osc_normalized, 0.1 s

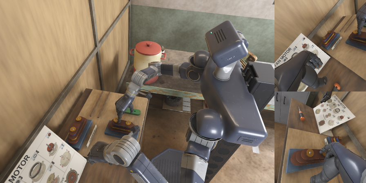R 434 29 118, -1 1 -100, 58 82 0, 56, tips 15 -4 124, 18 90 127, 6 44 74, -10 40 66, -22 39 60. L 438 333 215, -1 -1 -100, -94 33 0, 40, tips 15 -19 124, 21 -74 126, 4 -74 126, -12 -75 122, -27 -76 110. Base. Camera 270 640 912, 12 -72 -69, -98 -20 4

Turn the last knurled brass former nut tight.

[0.035, 0.006, -0.002, 0.000, 0.000, 0.000, -0.26, 0.000, 0.000, 0.000, 0.002, 0.009, -0.002, 0.000, 0.000, 0.000, 0.000, 0.000, 0.000, 0.000, 0.000, 0.000, 0.000, 0.000, 0.000, 0.000, 0.000, 0.000, 0.17, 0.000, 0.000, 0.000, 0.000, 0.000, 0.000, 0.000, 0.000, 0.000, 0.000, 0.000, 0.000, 0.000, 0.000, 0.000, 0.000, 0.000, 0.000]
